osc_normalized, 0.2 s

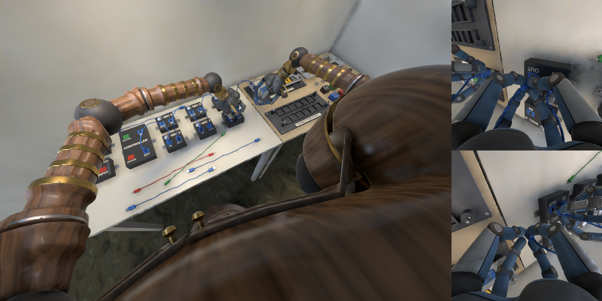R 617 -525 97, 14 50 -86, 82 43 39, 19, tips 0 -18 176, 18 -3 177, -3 20 178, -15 0 175. L 621 -377 85, 4 -50 -86, -71 59 -37, 16, tips 0 16 176, 20 2 178, -3 -20 177, -15 1 176. Base. Camera 94 -35 758, 42 -21 -88, -46 -89 0

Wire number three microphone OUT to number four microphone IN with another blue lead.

[0.000, 0.000, 0.000, 0.000, 0.000, 0.000, 0.96, 0.000, 0.000, 0.000, 0.000, 0.000, 0.000, 0.000, 0.000, 0.000, 0.000, 0.000, 0.000, -0.005, 0.001, -0.036, 0.004, 0.009, -0.019, 0.98, 0.000, 0.000, 0.000, 0.000, 0.000, 0.000, 0.000, 0.000, 0.000, 0.000, 0.000, 0.000, 0.000, 0.000, 0.000]
